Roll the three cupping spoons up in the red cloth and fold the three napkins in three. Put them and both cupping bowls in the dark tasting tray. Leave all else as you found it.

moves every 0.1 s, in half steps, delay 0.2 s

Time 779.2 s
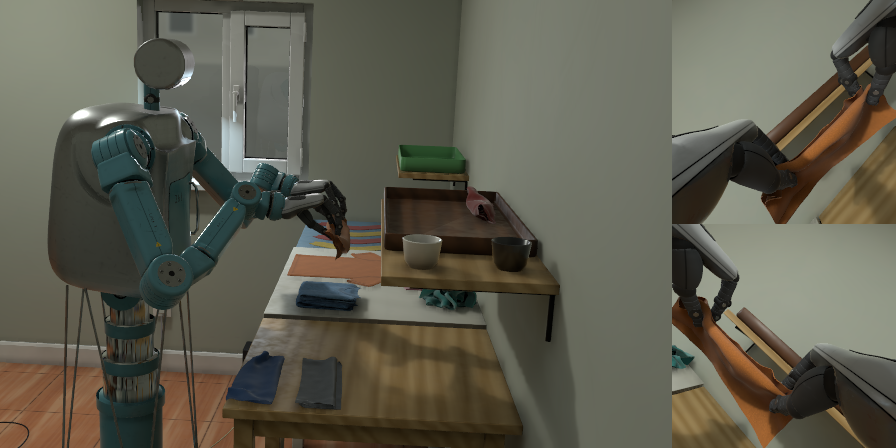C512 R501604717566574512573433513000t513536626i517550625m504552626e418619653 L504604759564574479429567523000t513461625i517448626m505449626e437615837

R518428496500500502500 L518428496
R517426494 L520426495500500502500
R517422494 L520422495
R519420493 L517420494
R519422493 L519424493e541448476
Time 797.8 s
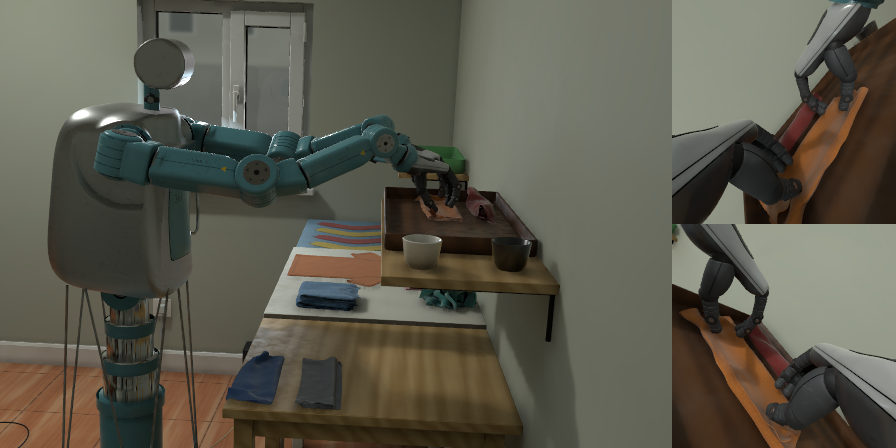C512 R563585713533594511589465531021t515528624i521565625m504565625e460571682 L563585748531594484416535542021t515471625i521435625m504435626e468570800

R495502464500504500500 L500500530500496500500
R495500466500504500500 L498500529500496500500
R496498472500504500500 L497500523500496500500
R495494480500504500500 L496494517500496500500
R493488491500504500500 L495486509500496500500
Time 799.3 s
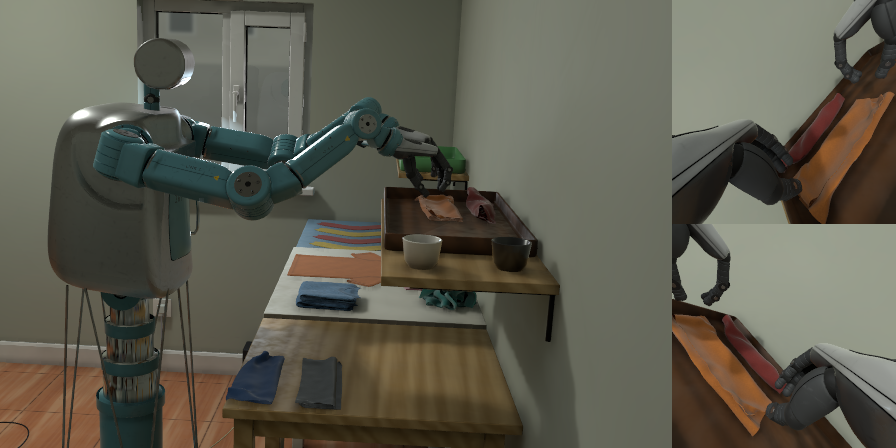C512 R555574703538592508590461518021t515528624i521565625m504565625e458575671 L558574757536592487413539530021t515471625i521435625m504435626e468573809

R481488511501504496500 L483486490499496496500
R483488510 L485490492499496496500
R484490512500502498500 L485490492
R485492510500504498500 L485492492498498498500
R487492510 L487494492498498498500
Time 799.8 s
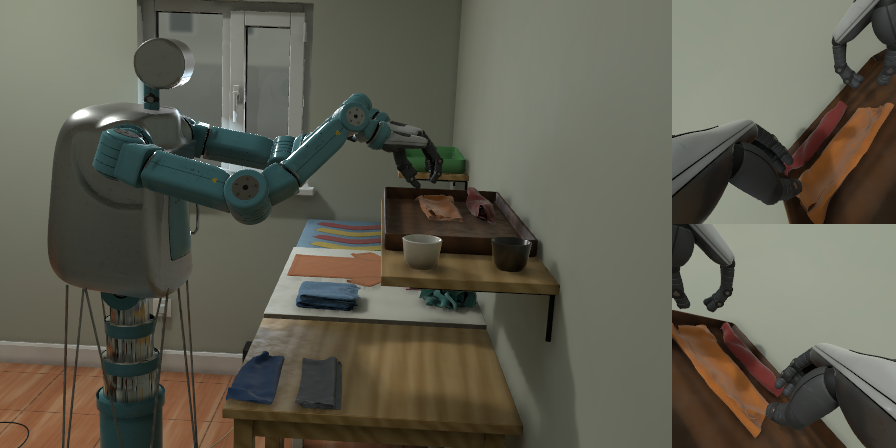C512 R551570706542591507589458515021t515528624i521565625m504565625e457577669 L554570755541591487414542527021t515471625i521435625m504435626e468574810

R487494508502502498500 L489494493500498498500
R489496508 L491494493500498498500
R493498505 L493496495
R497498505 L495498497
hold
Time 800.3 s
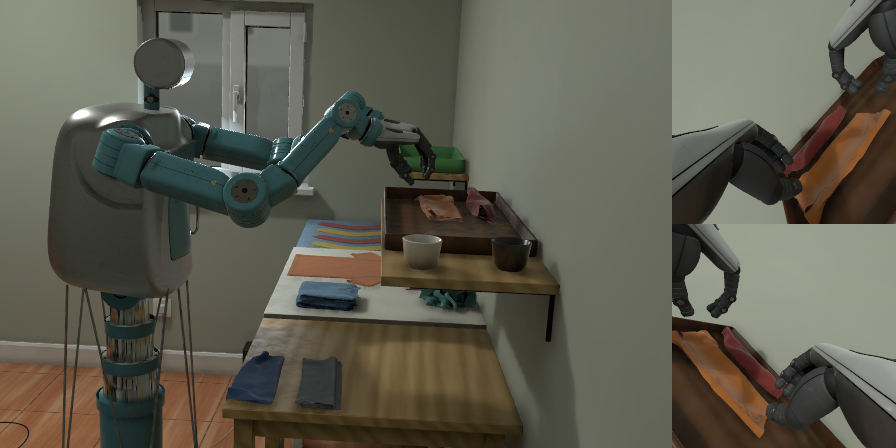C512 R547568708544590507589456513021t515528624i521565625m504565625e456579669 L550568753542590487414544525021t515471625i521435625m504435626e468575810

hold
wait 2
B501494500
B502483500
B504471500
B506460500
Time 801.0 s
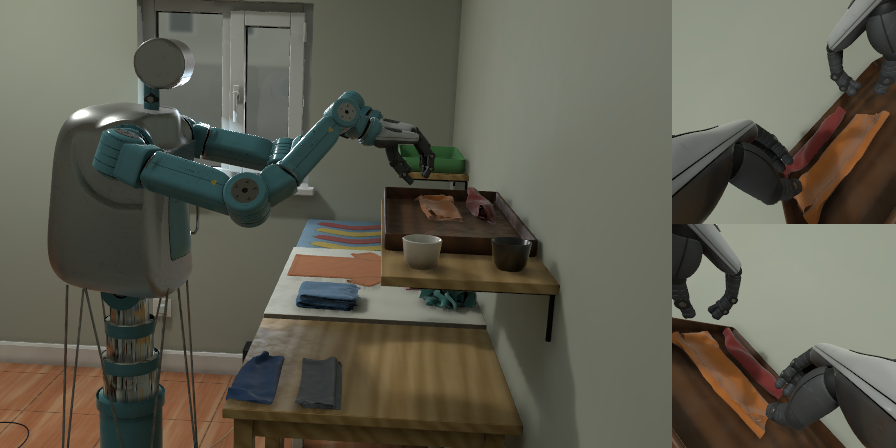C512 R547568708543590507589456513021t515528624i521565625m504565625e456579668 L550568752542590487414544525021t515471625i521435625m504435626e468575809

B507451500
B508444500
B509439500
B509437500
B509438500
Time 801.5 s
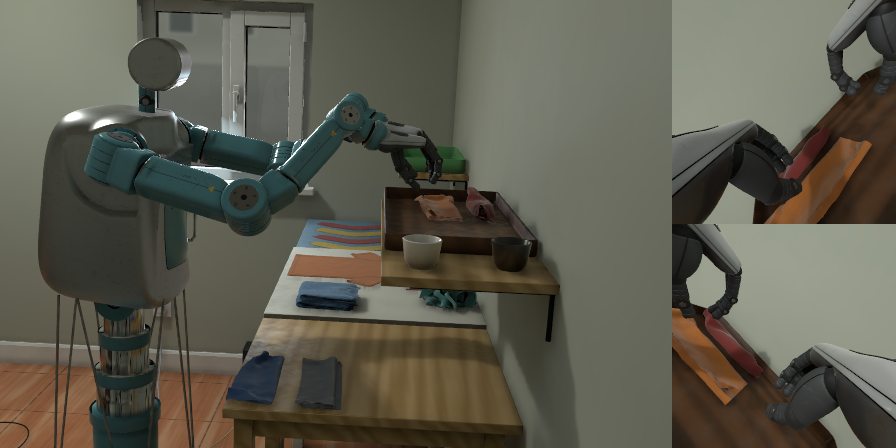C512 R549568685543590507589456513021t515528624i521565625m504565625e458579645 L552568729542590487414544525021t515471625i521435625m504435626e469575786

B508440500
B508445500
B507452500
B505461500
B504471500
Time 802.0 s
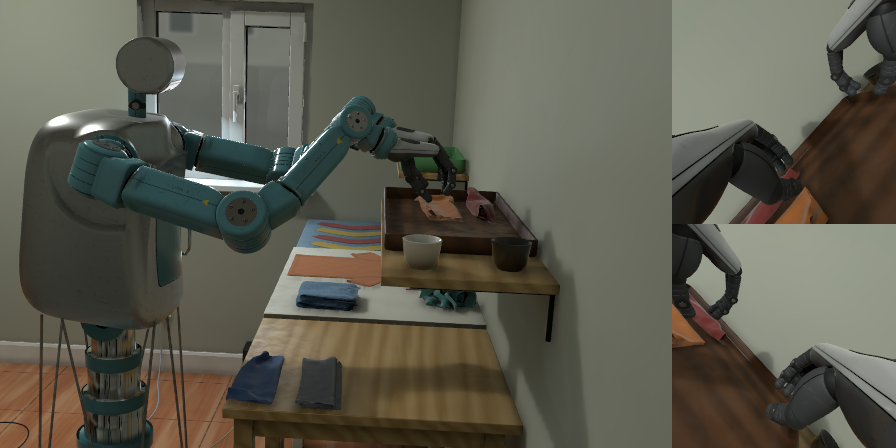C512 R552568650543590507589456513021t515528624i521565625m504565625e461579611 L555568694542590487414544525021t515471625i521435625m504435626e472575752

B503482500
hold
hold
hold
hold
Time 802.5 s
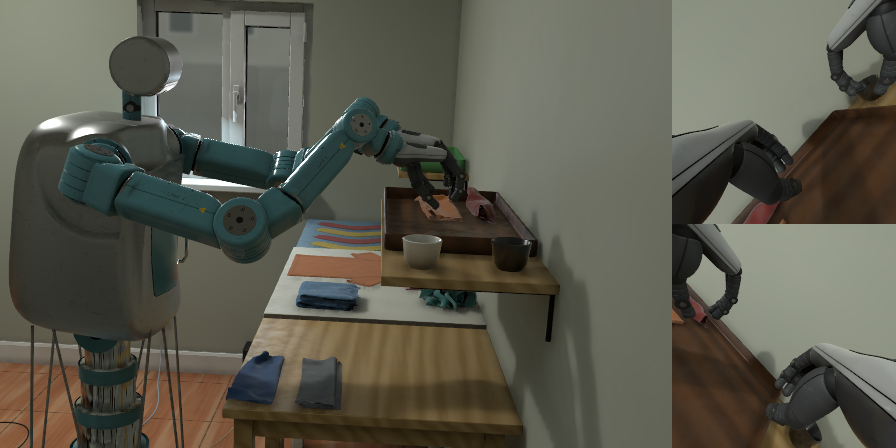C512 R553568636543590507589456513021t515528624i521565625m504565625e462579597 L556568680542590487414544525021t515471625i521435625m504435626e473575738

hold
hold
hold
hold
hold
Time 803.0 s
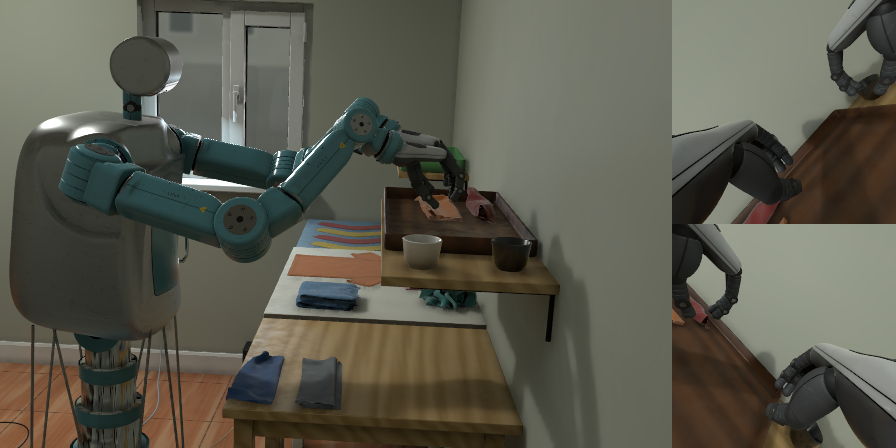C512 R553568637543590507589456513021t515528624i521565625m504565625e462579597 L556568681542590487414544525021t515471625i521435625m504435626e473575739

R480500503 L480500501
R456500506 L458500504
R436500507500498498500 L438500507500502498500
R426500508 L426500506
R419500509500498498500 L418502507500504500500
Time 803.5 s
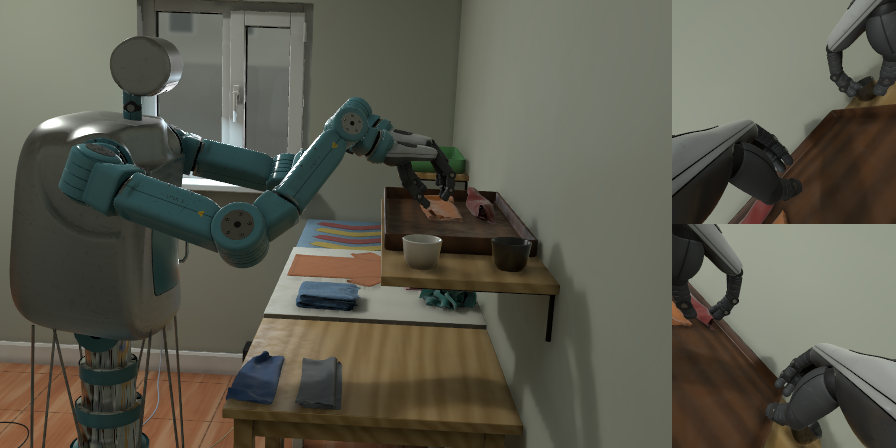C512 R547568638544590507589456513021t515528624i521565625m504565625e461581596 L550568681543590487414545525021t515471625i521435625m504435626e473577740

R413500510500498500500 L412502508500504500500
R415502512500496500500 L414502508500504498500
R421502511 L420500507
R431502510500498500500 L431502510502504500500
R439502510500498500500 L439504509e493508519
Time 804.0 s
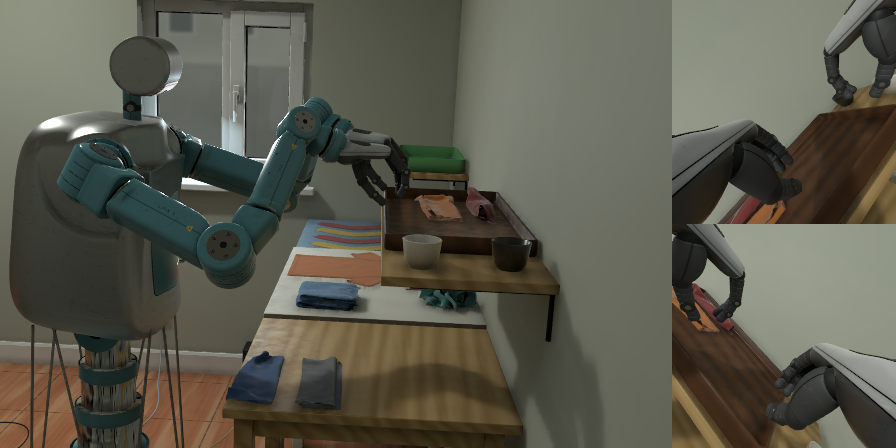C512 R527568640545589508587454515021t515528624i521565625m504565625e456589590 L530568683544588485416547527021t515471625i521435625m504435626e469586748

R449516511 L448518507e491512519
R457532510 L458532506501500504500
R465558509499500504500 L467558507
R469576508499500506500 L471576508503500504500
R471592508 L471592508503500506500
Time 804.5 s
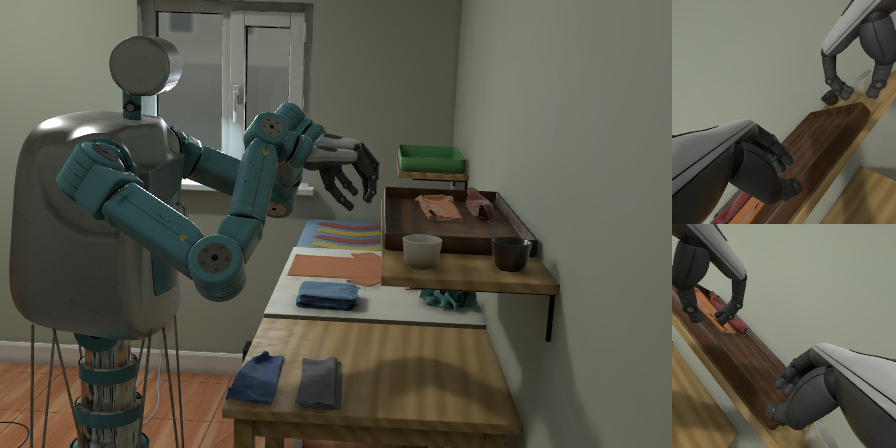C512 R511573643546588509587453517021t515528624i521565625m504565625e452594587 L514573685544589485416546529021t515471625i521435625m504435626e466590753

R473598508499500504500e447554479 L471598510
R471598508499500504500e447548479 L469598508501500504500
R467592509499500504500 L467592509501502504500
R463584507501498504500 L465584507503502504500
R461576507501498504500 L461576507503500504500
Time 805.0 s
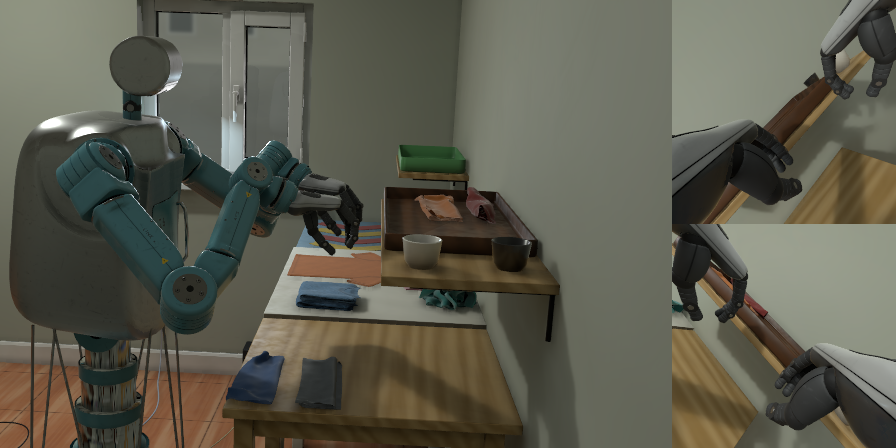C512 R503597645542590508589457517021t515528624i521565625m504565625e440607583 L506597688541590486415543529021t515471625i521435625m504435626e455605760

R459574508499500504500 L459574508501500504500
R457572510 L457574510501500504500e450528529
R457572510501500504500 L457574508e449524527
R455572508501500504500 L454572506501500504500e447522524
R454572506499500504500 L454572506e446520522
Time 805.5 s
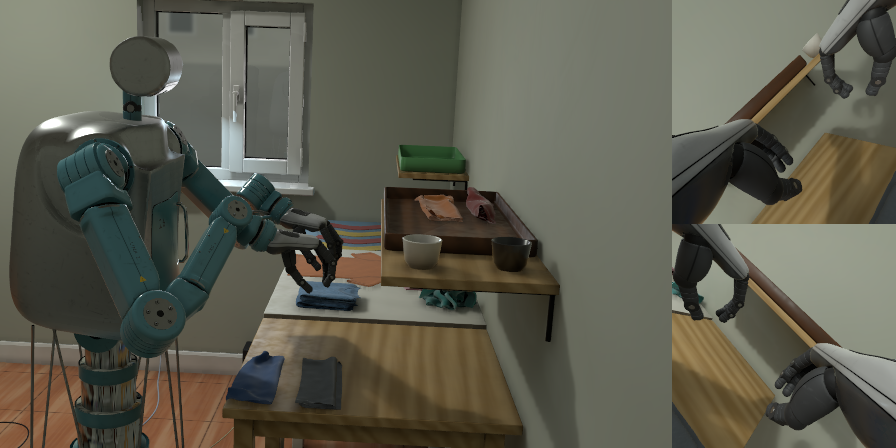C512 R492617647540592508590460517021t515528624i521565625m504565625e426617581 L496618690538592487414540530021t515471625i521435625m504435626e442614768

R454572506 L454572506503500504500
R458570504 L458570506
R460566504500500502500 L462566503500500502500
R464560503501500504500e458504492 L464560503500500502500
R470554502e467502493 L468552502
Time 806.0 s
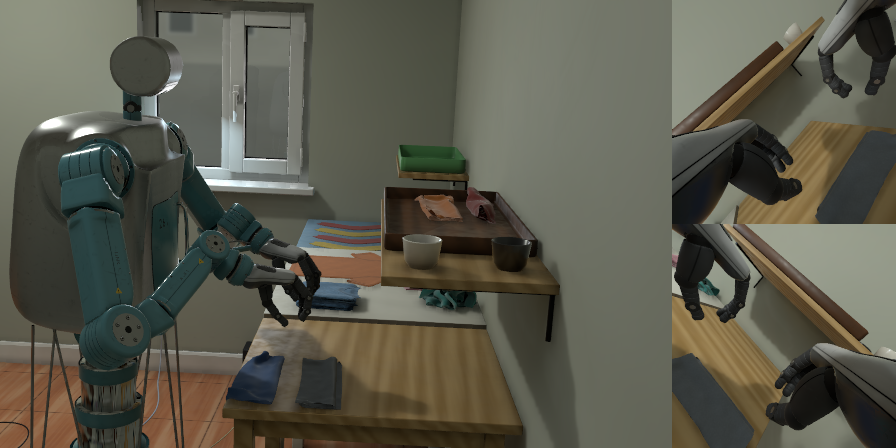C512 R481636649537592507591462518021t515528624i521565625m504565625e411623578 L484636691536593488413538531021t515471625i521435625m504435626e428620773

R476546501498500502500 L474544502500500502500
R478538501 L480540503
R482530500 L484532502500500502500
R486524500 L486524500
R492512501
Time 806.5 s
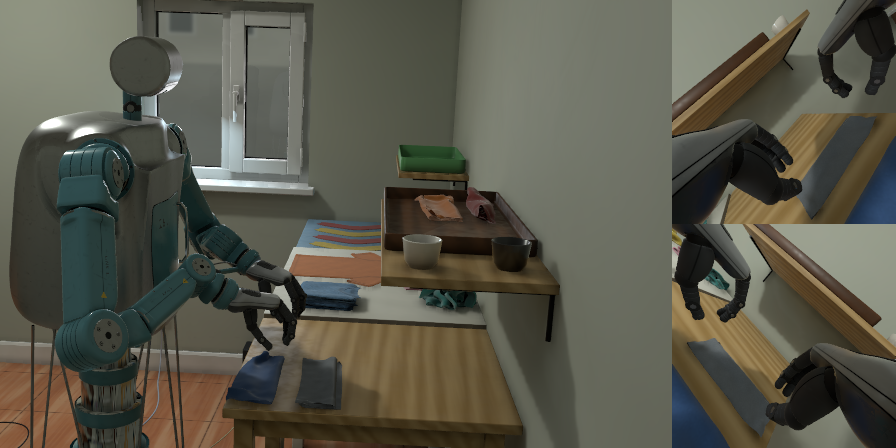C512 R474647649536593507591464518021t515528624i521565625m504565625e401624577 L477648692535593488412537530021t515471625i521435625m504435626e418622776

R498504500 L498504500
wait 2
R500500500
R501506504 L500506498
R499516510 L497516496
R498528516 L497528492
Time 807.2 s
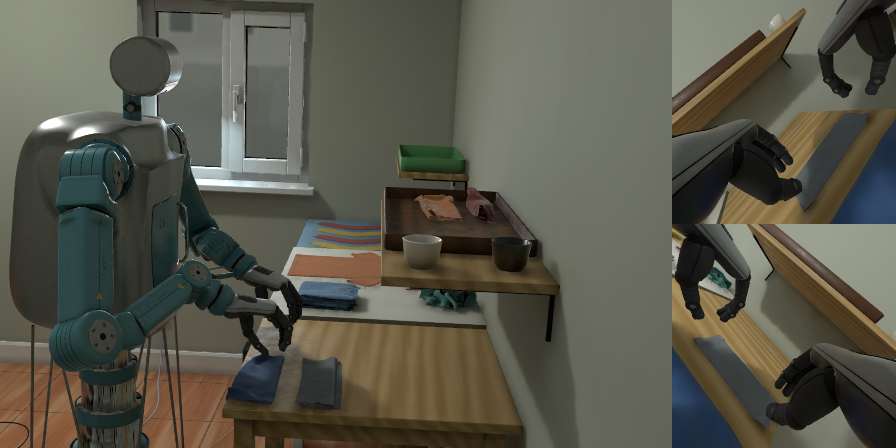C512 R472651649536593507592464518021t515528624i521565625m504565625e399624577 L476651692534593488412536530021t515471625i521435625m504435626e416623776

R499534518 L497534490500502498500e497504494
R499538518502498500500 L497538490
R500540514 L499538494
R500540512500498498500 L497540494500502500500
R499540508e497504508 L497540496
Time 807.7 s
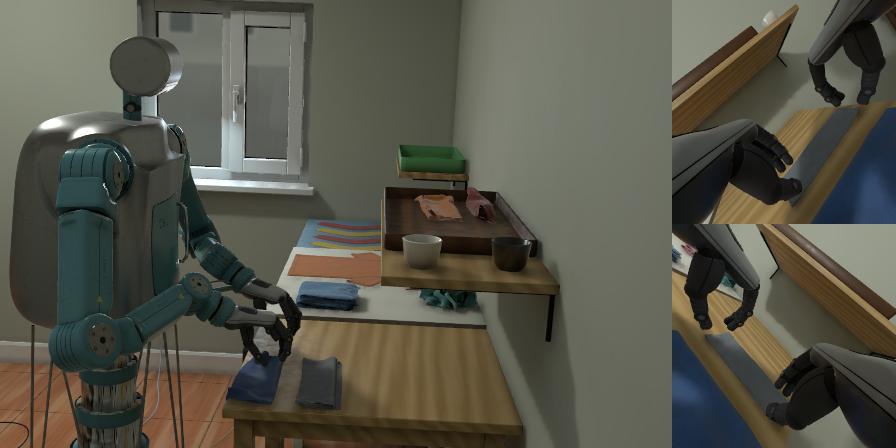C512 R472659654535593507591464518021t515528624i521565625m504565625e397627581 L475659690535593488412537531021t515471625i521435625m504435626e415624775

R499540506 L498542498
R500540502 L500540498
R498536500 L500534500
R500528500 L500526500
R500516500 L500518500500500498500
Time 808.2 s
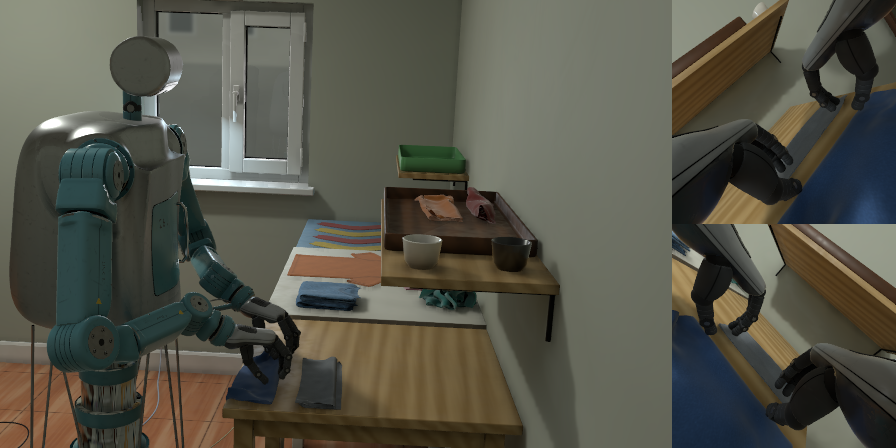C512 R472669655536593507591463519021t515528624i521565625m504565625e396628583 L475670689535593488413537532021t515471625i521435625m504435626e412626773

hold
R500502498
hold
R500500500
hold
R500500500 L500502502
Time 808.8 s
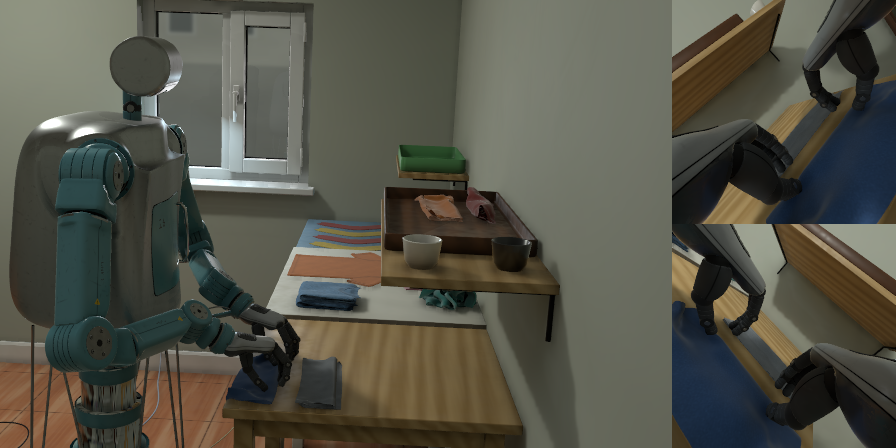C512 R472672655536593507591463519021t515528624i521565625m504565625e395629584 L475673689536593487413538532021t515471625i521435625m504435626e411626772

R500502500
R500504500 L500504500
hold
R500502500 L500502500
L498502500
R494502501 L492504501
R486502502 L486502500t500500499
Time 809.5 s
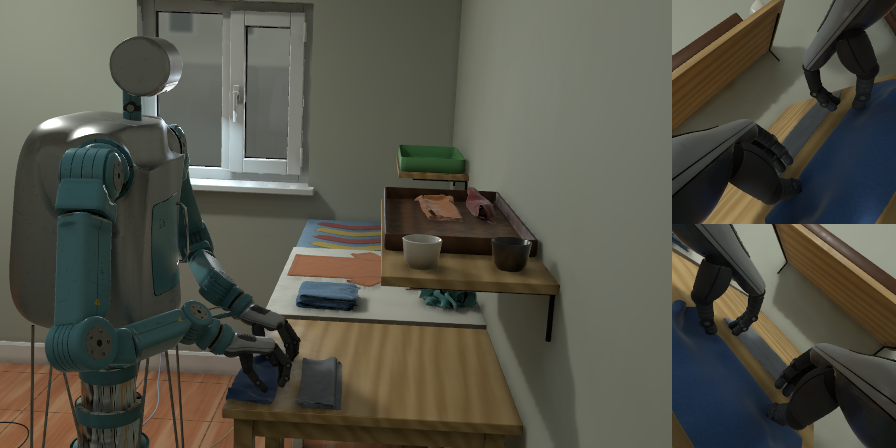C512 R472673655536593507591463519021t515529624i521565625m504565625e395629584 L475673689536593487413538532021t515471625i521435625m504435626e411626772

R482502500 L480502501
R482502500 L480502501t500502500
R482502500 L480502503t500502500
R482502502 L480502503t500503501
R482502502 L480502501
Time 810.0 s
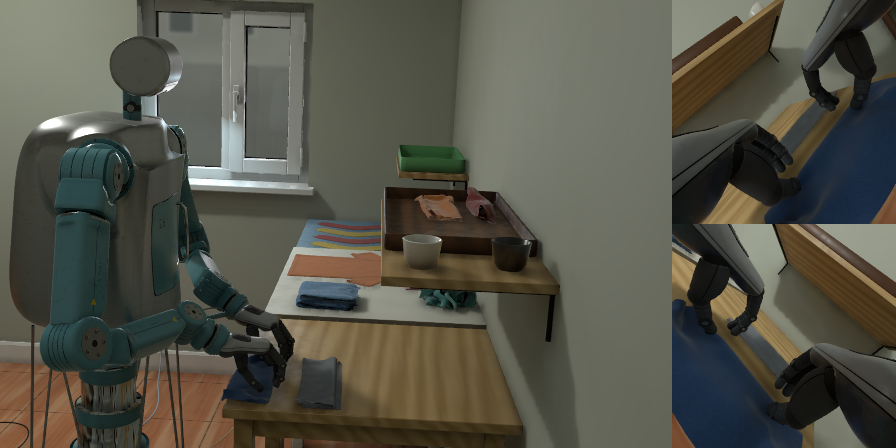C512 R469673656536593507591463519020t515530624i521565625m504565625e392629584 L471674690536593487413538532019t515469624i521435625m504435626e408626772

R482502500 L482502500
R482502500 L482502500t500504501
R484502500t499497501 L482504500
R490502501 L488502502
L494502501t500505501
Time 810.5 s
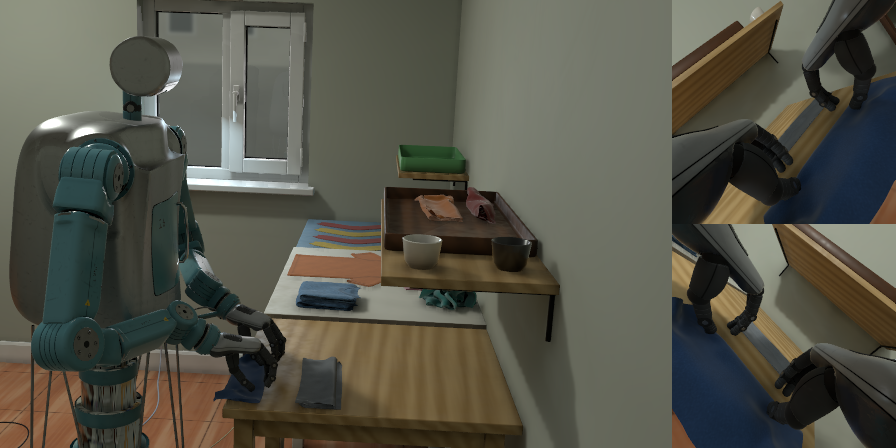C512 R464673656536593507591463519019t515531624i521565625m504565625e389628584 L466674690536593487413538532019t515469624i521435625m504435626e405626773

Rt500496501
Rt500495501 Lt499506501
hold
hold
R498490502502498498500t500488500i500505500m500505500 L500492500500502500500t500512501i500494500m500494500
R499478504501498496500t501481500i500510500m500511500 L500478498498502498500t500520501i500489500m500489500
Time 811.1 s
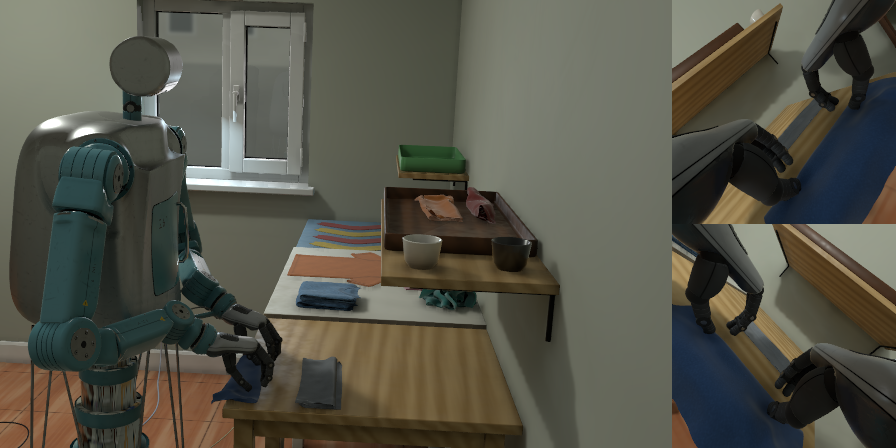C512 R463673656536593507591463519019t515531624i521565625m504565625e388628583 L464673690536593487413538532020t515470624i521435625m504435626e404626774

R497466505501496494500t501478499i500515500m500515500 L500466498497504496500t500525499i500485500m500484500
R496462503501496494500t500488500i500513500m500513500 L500462498497504494500t500512499i500488500m500487500
R492470501503494492500t500497500 L498470500497506492500t500502500
R488482502505492489500 L492482501495508491500t500496500i500497500
R474492502504492487500 L478490505494508487500
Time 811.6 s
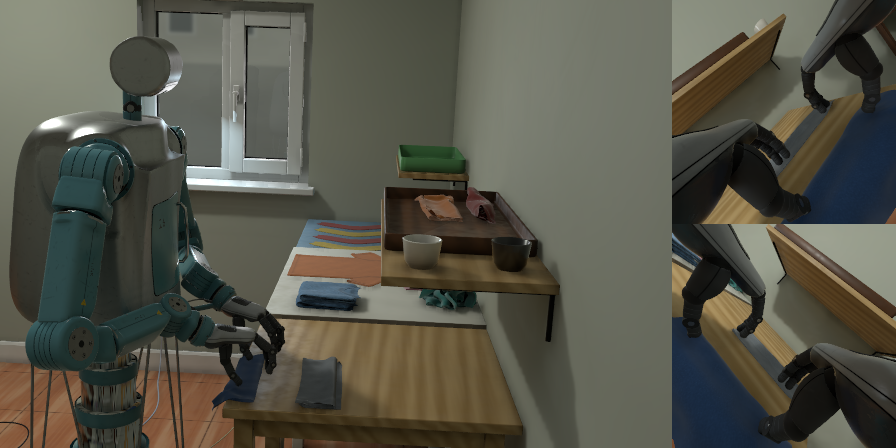C512 R462667657539591509589459521056t515509624i521580625m504580625e387628582 L464667690537592485415540533059t515494624i521420625m504419626e404625775

R464496499504490483500e471484478 L465494507494510485500e475484524
R453498498506490483500 L453498509492510485500e469482526
R447500497506490483500 L447500509492510485500e465480525
R447500497506490485500 L447500509492510485500
R449502497506490483500 L451502511492510483500
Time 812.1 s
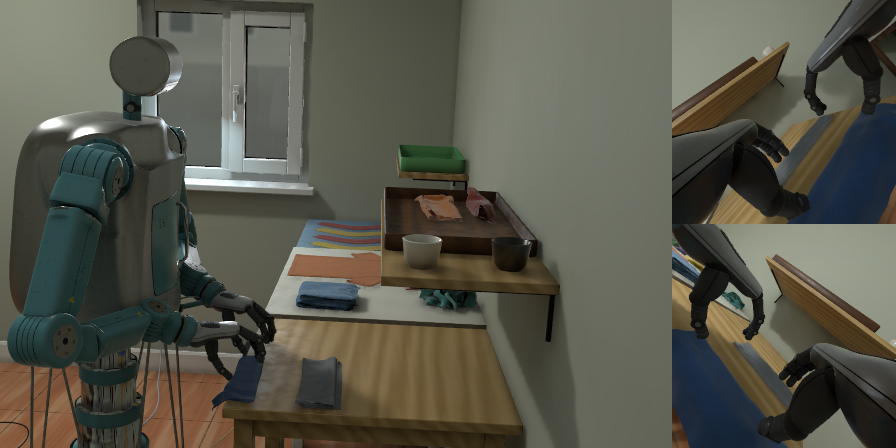C512 R455664657550585516581448526057t515510624i521583625m504583625e381624577 L458664691546586477423551537058t515490624i521418625m504417626e399621781

R457510494507490481500 L457508510492510483500
R463518493507490481500 L461516509489510481500
R467530494509492481500 L467530511487508480500
R471540496509492479500 L473542510487508480500
R483546496511494476500 L485546506487508480500
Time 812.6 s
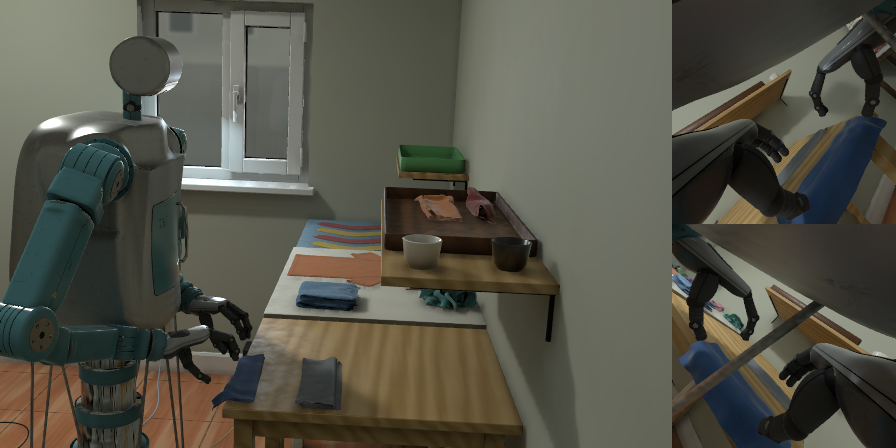C512 R443665656561575526569434529057t515510624i521583625m504583625e373619572 L446665693556576466435565539058t515490624i521418625m504417626e392617786

R496546499511496478500 L494546501487506480500
R504544501509498481500 L504544497487502482500
R510536503509498481500 L510536497488500484500
R512522502506502485500 L514522496490496487500
R514510502505504491500 L518510496495494491500
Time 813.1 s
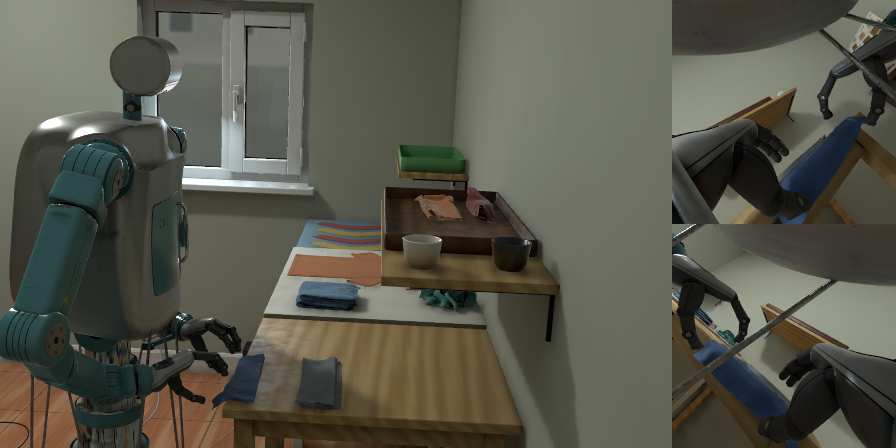C512 R440676656572559535554419526057t515510624i521583625m504583625e378623577 L443676694566560455451580533058t515490624i521418625m504417626e394622780

R516504502503506495500 L520504495497492492500
R516502502501506496500 L518502496497494494500
R510500501
hold
L500500500
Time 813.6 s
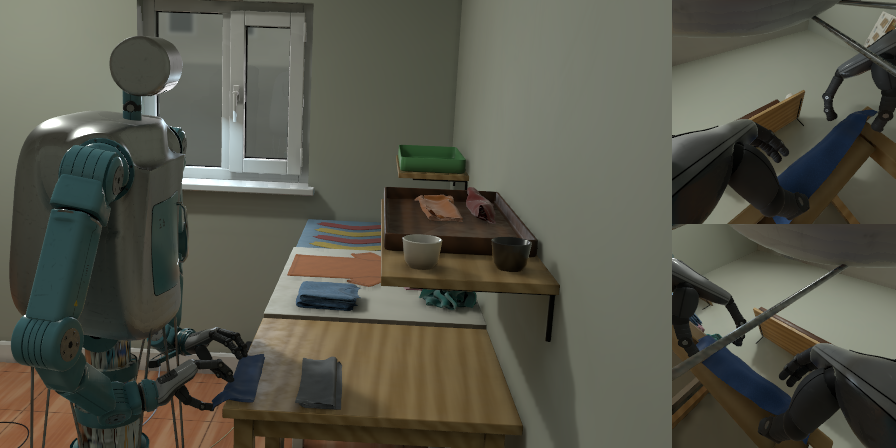C512 R444679656579551535547414520057t515510624i521583625m504583625e381627583 L447679693574550455457586526058t515490624i521418625m504417626e396626773

R500500500
hold
Rt500496500i500505500m500505500 L500502500t500505500i500494500m500495500
R500498500502500498500t500493500i500508500m500508500 L497506496497500496500t500507500i500492500m500493500
R502496500503498494500 L497508494495500495500
R504496499503498494500t500496500 L497510496495498493500
R504498499503498494500 L501512496495498491500
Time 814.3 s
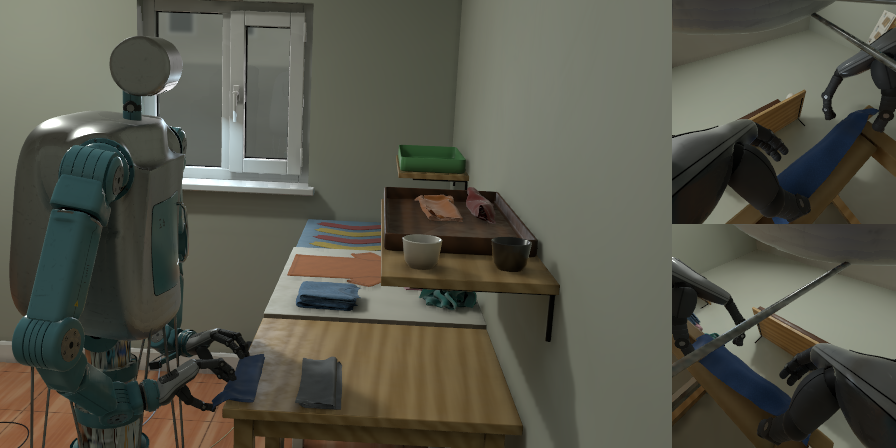C512 R444679656579550535546413520065t515507624i521587625m504587625e381628583 L447680693574549454458587526066t515493624i521412626m504412626e396627772

R506502499503498494500 L506512497497498492500
R508504499503500494500 L508510497497498492500
R510504499503500494500 L508506497497498494500
R508502501503500494500 L510504499497498496500
R508502499 L512502498497498496500
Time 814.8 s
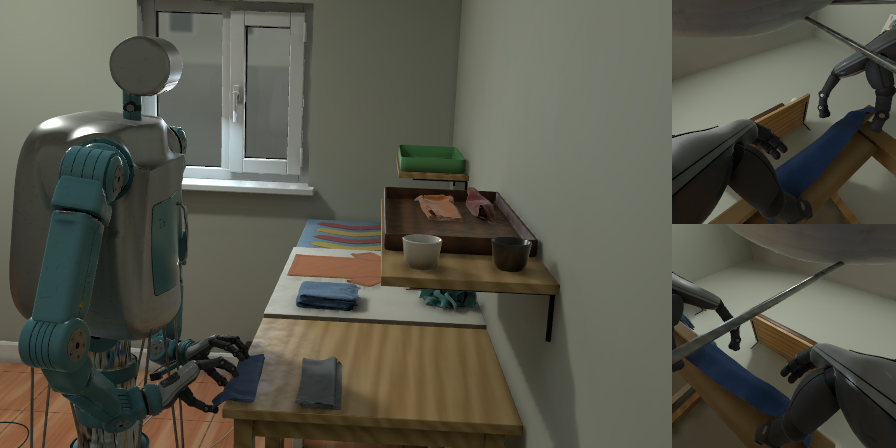C512 R446678656582544537540410518072t515503624i521591625m504590625e383629585 L448682692578542454464591521072t515496624i521410625m504410626e397630766

R510502499 L512502498
R510500501502502498500 L512500498498498498500
R510500501 L512500498
R510500501 L512500498500498498500
R510500499500500498500 L512500498500498498500
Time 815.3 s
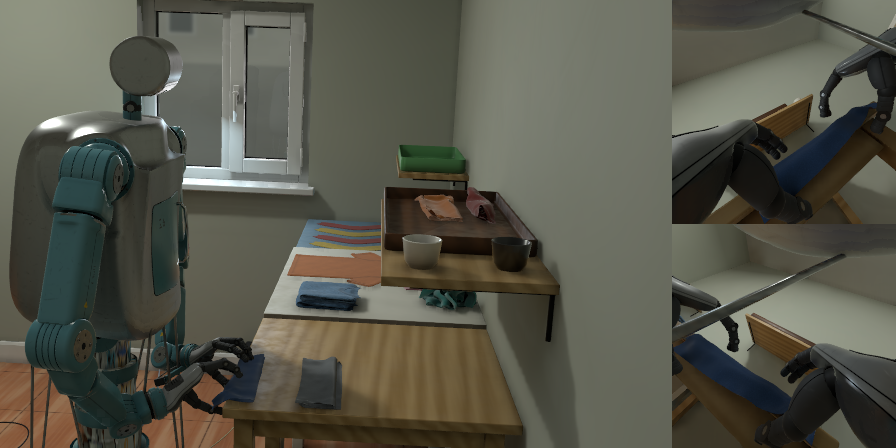C512 R448679656583540538537408516072t515503624i521591625m504590625e385630587 L451682691580538454466592519072t515496624i521410625m504410626e398631762

R508500499 L512500498500498498500
R508500499502502498500 L510500499500496498500
R506500499502502498500 L508496499
R504498499 L504490499
R500494500 L500488500
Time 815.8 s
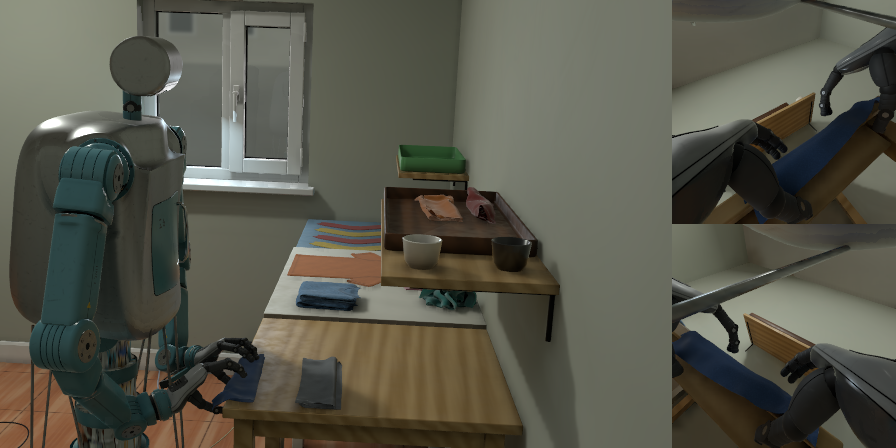C512 R451679656584539537535408515072t515503624i521591625m504590625e386630588 L454682691582537455468593518072t515496624i521410625m504410626e399632761

R498494500 L498488500
R496496501 L498488500
R498494500 L498488500
R498494500 L496490501
R496494501 L494492501
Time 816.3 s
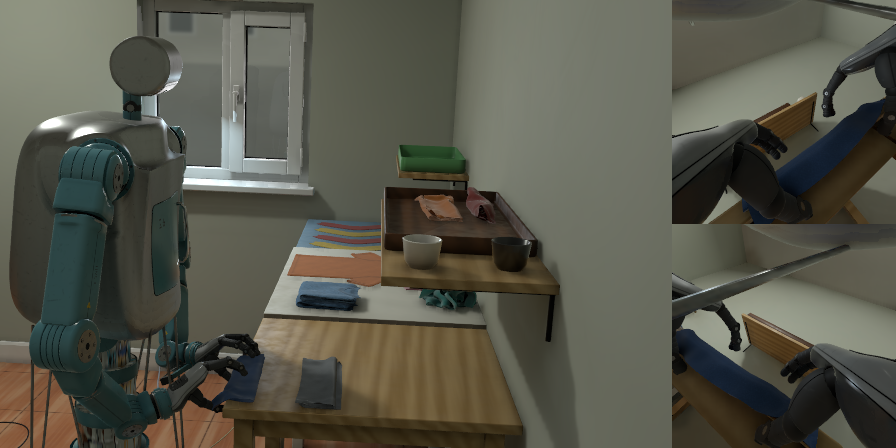C512 R451678656585538537535407515072t515503624i521591625m504590625e386630588 L454680691582537456468593517072t515496624i521410625m504410626e399631763

R494496501498500502500 L492492501
R492494501 L490492499
R494494501 L490492499500500502500
R494492501 L492492501
R496492501498500502500 L494490501500500502500
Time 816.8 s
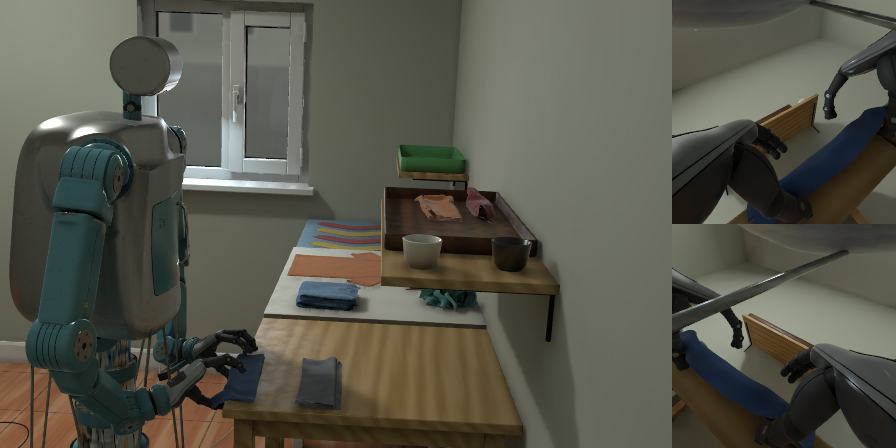C512 R450676656584539537536408515072t515503624i521591625m504590625e385629586 L453677691582537456468593517072t515496624i521410625m504410626e398630765

R498492500 L496488501503500504500
R500490500499502504500 L498488498503498506500
R500490500499502504500 L502488498503498506500
R500490500499502504500 L502488500503498504500
R500490500 L502488500503500504500
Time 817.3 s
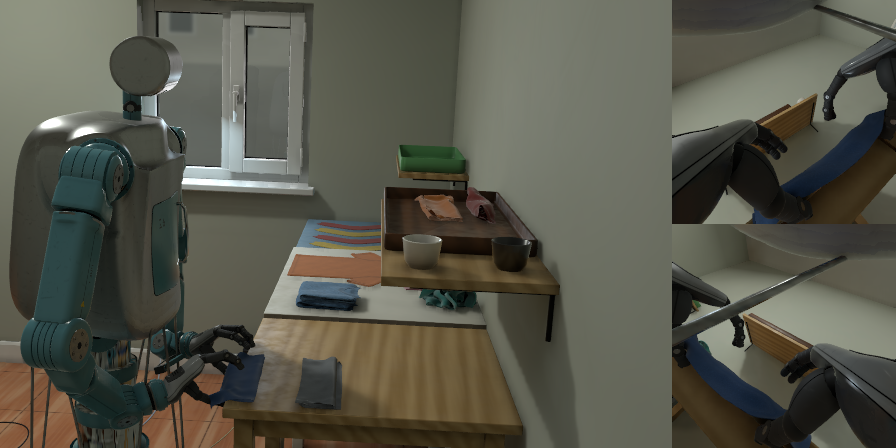C512 R449674656584541536538409516072t515503624i521591625m504590625e384628584 L451675691581540457464592519072t515496624i521410625m504410626e396629768

R502492502498500502500 L502488500501500504500
R502494502498500502500 L502492500501500504500
hold
R500498500
hold
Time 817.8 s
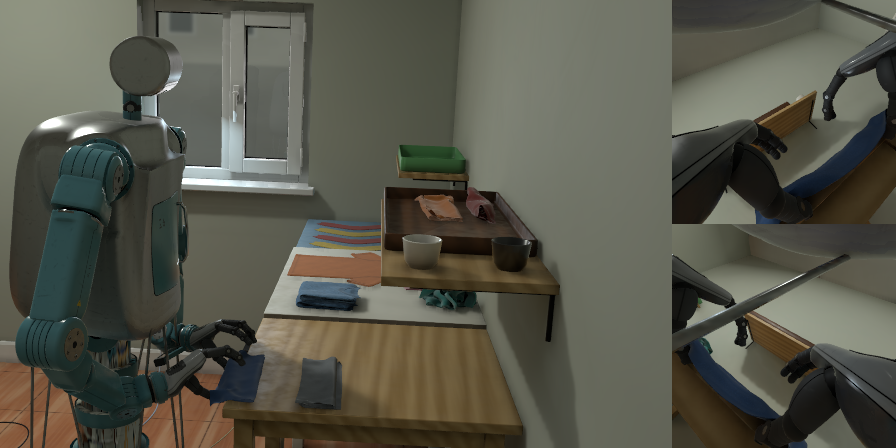C512 R449672657583544535541410517073t515503624i521591625m504591625e383627582 L452672691580544458461590520072t515496624i521410625m504410626e396627771

hold
Ri500499500m500499500 Lt500499500
R500502500500500502500t500505500i500495500m500495500 Lt500494500i500505500m500505500
R498502500 L498502500502498502500
R498502498498502502500t500505500i500495500m500495500 Lt500495500i500505500m500505500
R498502498498502502500t500504500i500495500m500495500 L498502500502500502500t500495500i500505500m500505500
R498504498t500504500i500495500m500495500 L500502502i500505500m500505500
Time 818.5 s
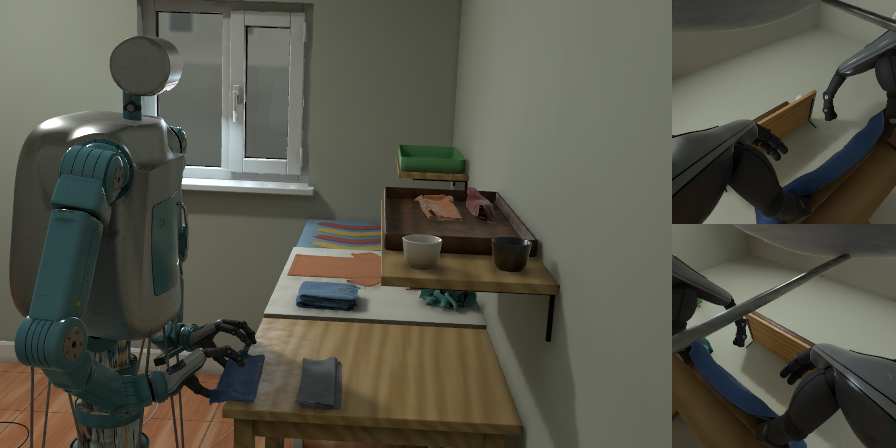C512 R449672657582545535541411517065t515506624i521587625m504587625e382627582 L452672691579545459460589520064t515492624i521413625m504413626e395627771

R498504500500500502500t500504500i500495500m500495500 L498504502500500502500t500496500i500505500m500505500
R498504500499500504500t500504500i500495500m500495500 L498504500501500504500t500496500i500505500m500505500
Rt500504500i500495500m500495500 L498504500t500496500i500505500m500506500
R500502498t500504500i500495500m500495500 L500502502502500502500t500496500i500505500m500506500
R498502498500500502500t500504500i500495500m500495500 L498502502502500502500t500496500i500505500m500506500
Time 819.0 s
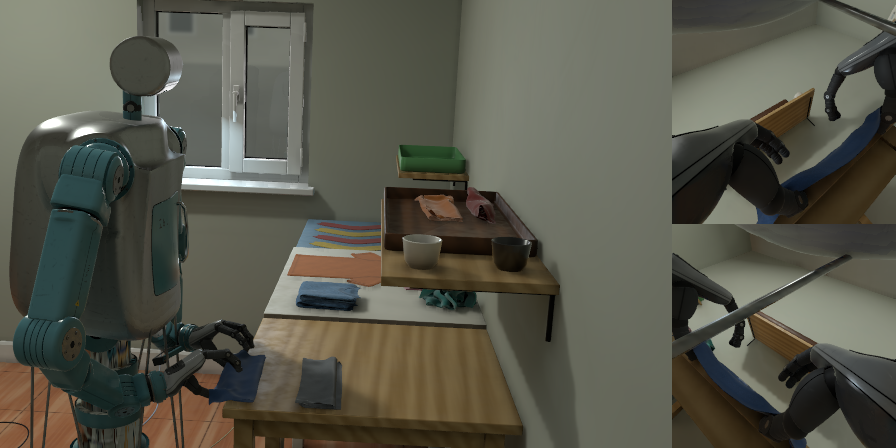C512 R448673656582547533544412518052t515512624i521579625m504579625e382627582 L451673691578547459458588521050t515486624i521421625m504421626e395627772

R498502498499500504500t500504500i500495500m500495500 L498502500t500496500i500505500m500506500
R498502498t500504500i500495500m500495500 L498504500500500502500t500496500i500505500m500506500
R498504498t500504500i500495500m500495500 L498504500501500504500t500496500i500505500m500506500
R498504500498500502500t500505500i500495500m500495500 Lt500496500i500505500m500506500
R498504500t500505500i500495500m500495500 L500502502502500502500t500496500i500505500m500506500
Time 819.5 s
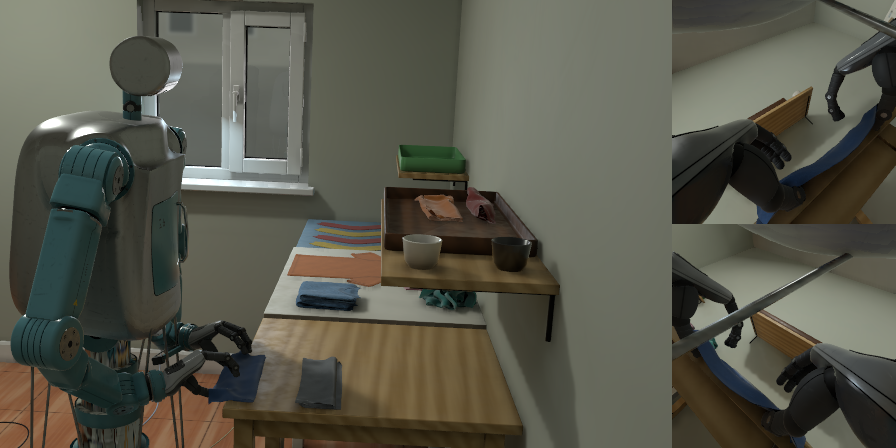C512 R448673656581549533546413518040t515517624i521572625m504572625e381627581 L451674691578548460457588522037t515481624i521428625m504430626e395627772

R500502498498502502500t500505500i500495500m500495500 L498502502502500502500t500495500i500505500m500506500
R500502498t500505500i500495500m500495500 L498504502t500495500i500505500m500506500
R500502500500500502500t500505500i500495500m500495500 L498504500500500502500t500495500i500506500m500506500
R498504500501500504500t500505500i500495500m500495500 L498504500501500504500t500495500i500506500m500506500
Rt499505500i500494500m500495500 Lt500495500i500506500m500506500
